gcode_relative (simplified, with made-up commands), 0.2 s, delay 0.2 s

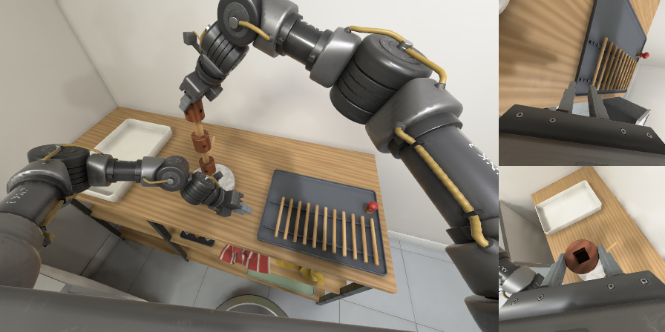R 607 214 419, 28 58 -77, 90 -44 0, 57. L 442 50 99, 11 -63 -77, -12 -78 62, 24. Base. Camera 126 8 727, 64 6 -77, 9 -100 0

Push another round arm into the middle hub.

T1 G91 G1 X0.0 Y0.0 Z0.0 A0.0 B0.0 C0.0 S47.0
T2 G91 G1 X1.9 Y-40.3 Z-12.2 A10.1 B2.1 C-2.0 S23.9
